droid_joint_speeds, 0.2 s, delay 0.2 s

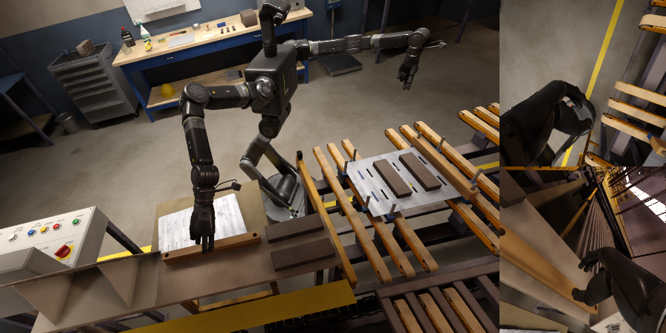R joints 42 128 -81 80 86 -30 26, 70 -861 341, -24 -26 -94, 55 -83 8, 43, tips 15 18 124, 24 76 125, 6 76 125, -10 40 66, -22 39 60. L joints 85 27 -66 48 76 -103 108, 604 235 311, -3 -65 -76, 2 -76 65, 28, tips 15 -26 124, 24 -68 125, 6 -68 125, -10 -40 66, -21 -39 59. Torso joints 380. Base. Camera 491 -1105 1065, -41 58 -70, 89 41 -18

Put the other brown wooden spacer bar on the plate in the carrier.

[0.04, -0.07, -0.27, 0.09, -0.30, 0.25, 0.30, 0.55, 0.000, 0.000, 0.000, 0.000, 0.000, 0.000, 0.000, 0.000, 0.000, 0.000, 0.000, 0.000, 0.000, 0.000, 0.000, 0.00, 0.00, 0.00, -0.01, 0.00, 0.00, 0.00, 0.71, 0.000, 0.000, 0.000, 0.000, 0.000, 0.000, 0.000, 0.000, 0.000, 0.000, 0.000, 0.000, 0.000, 0.000, 0.000, 0.000, 0.000, 0.000, 0.00]
